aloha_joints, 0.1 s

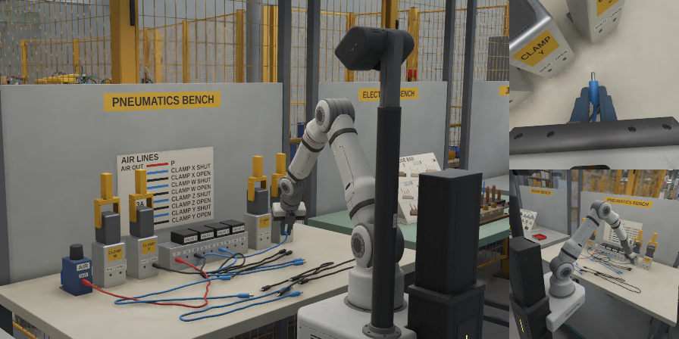R joints 20 32 104 -26 15 36, 651 -242 81, 43 -27 -86, -54 -84 0, 12. Torso joints 479. Base. Camera -955 1321 633, 74 -65 -15, -66 -75 0
[0.350, 0.564, 1.822, -0.452, 0.257, 0.627, 0.11, 0.479, 0.000, 0.000, 0.000]

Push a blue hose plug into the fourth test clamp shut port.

[0.409, 0.571, 1.808, -0.119, 0.228, 0.143, 0.00, 0.479, 0.000, 0.000, 0.000]
